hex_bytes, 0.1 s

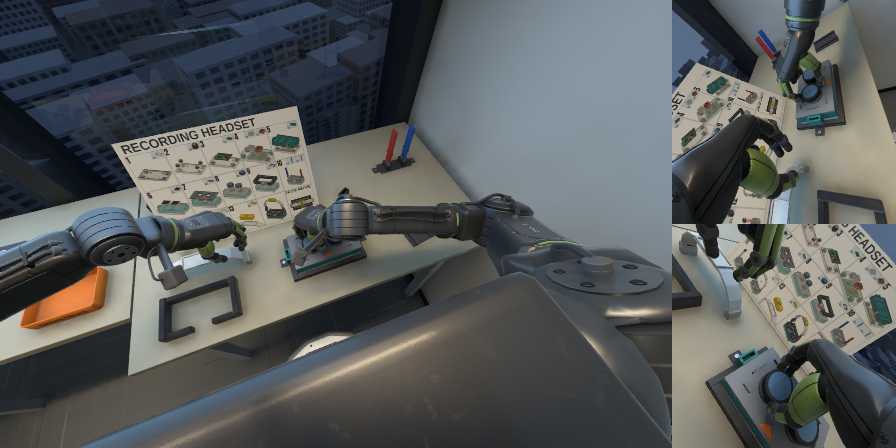R -63 549 293, 0 100 0, -70 0 71, 43, tips 15 17 124, 24 75 126, 6 74 125, -10 43 56, -22 42 51. L -235 490 235, 0 100 0, -64 0 -77, 26, tips 15 -26 124, 24 -68 125, 6 -67 125, -10 -40 66, -21 -39 60. Base. Head -20 58. Camera 624, 0 85 53, 100 0 0

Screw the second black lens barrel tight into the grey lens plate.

7FF8027FA7FF808A5EB518087E381080080C80180180C8058008008008008008007FE804801800800800B96800800800800800800800800800800800800800800800800800800800800
